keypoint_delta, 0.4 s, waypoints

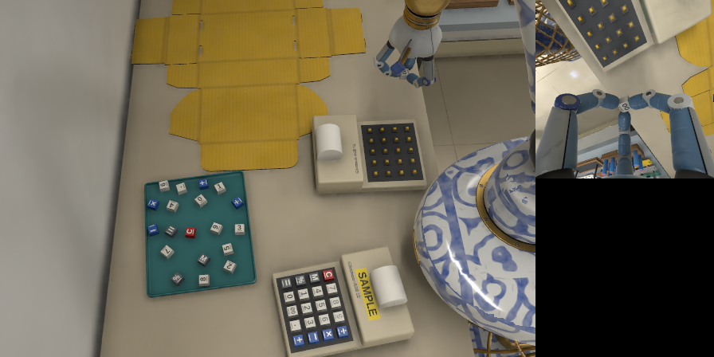R 227 850 681, -1 100 0, -54 -1 84, 17, tips 0 -17 133, 14 7 132, -14 8 133. Base. Camera 974, -4 88 48, 100 4 0

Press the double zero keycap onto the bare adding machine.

R502505502493500513509500488t500503499i498500499m505496496 B500500500
